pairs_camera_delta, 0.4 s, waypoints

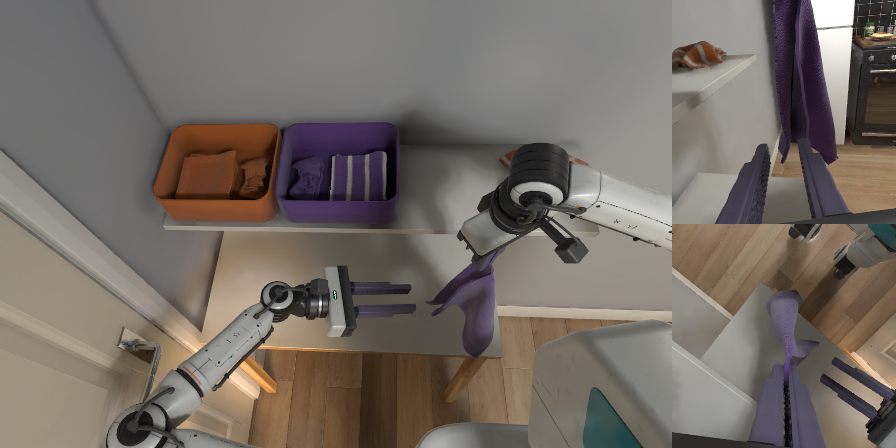R 243 60 754, 4 45 89, -88 44 -18, 3. L 140 149 906, 97 2 24, 13 82 -56, 31. Base. Camera 1923, -8 -51 -86

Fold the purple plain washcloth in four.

R: position x=+0 y=+0 z=+0 rotation rx=+0.0 ry=+0.0 rz=-0.1 grip=+2 | L: position x=+0 y=+0 z=+0 | base forward=+0 left=+0 turn_left=+0.0
